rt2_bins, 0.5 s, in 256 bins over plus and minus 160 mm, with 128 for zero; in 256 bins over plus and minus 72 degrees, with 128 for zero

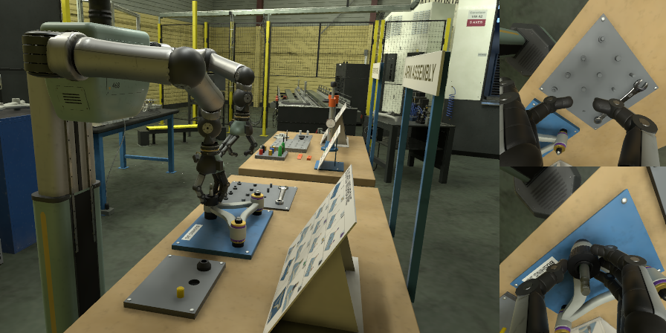R 377 88 79, 2 0 -100, 49 87 1, 44, tips 0 -30 145, 23 21 145, 0 32 147, -23 22 146. L 372 413 149, -1 0 -100, 72 70 -1, 27, tips 0 23 129, 23 -101 131, 0 -21 130, -23 -102 129. Base. Camera 857 -1073 499, -28 93 -24, 96 29 3

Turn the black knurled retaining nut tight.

0 128 128 128 128 128 128 146 128 119 129 128 135 129 128 136 128 128 136 128 128 128 128 128 128 128 201 128 128 128 128 128 128 128 128 128 128 128 128 128 128 128
